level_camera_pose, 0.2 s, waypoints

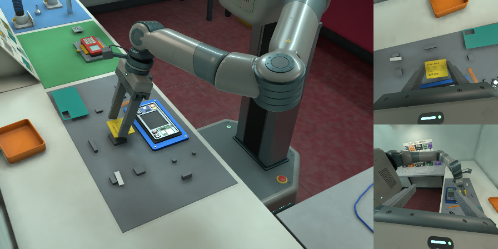R -166 412 1205, 64 37 -68, -77 27 -58, 128. L -158 707 859, -32 93 -16, -44 0 90, 72. Base. Camera 754, 2 63 77, 100 -4 0
R459603551564537432423527442128 L460677465468593484456500590072 B500500500

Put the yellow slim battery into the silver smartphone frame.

L472675473469594483452500588070
